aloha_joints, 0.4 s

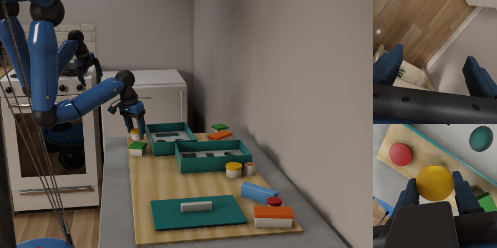R joints 13 -12 127 6 -103 -25, 391 -261 72, 23 6 -97, 25 -97 0, 55. L joints 11 9 126 0 -114 -98, 496 299 190, 35 7 -93, 93 4 36, 94. Torso joints 706. Base. Camera -576 -1782 627, 60 75 -28, 78 -63 -1
[0.196, 0.161, 2.202, -0.003, -1.995, -1.718, 1.00, 0.222, -0.206, 2.216, 0.112, -1.790, -0.435, 0.58, 0.706, 0.000, 0.000, 0.000]

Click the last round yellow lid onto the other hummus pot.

[0.197, 0.160, 2.203, -0.002, -1.995, -1.718, 1.00, 0.219, -0.216, 2.151, 0.107, -1.732, -0.441, 0.48, 0.706, 0.000, 0.000, 0.000]
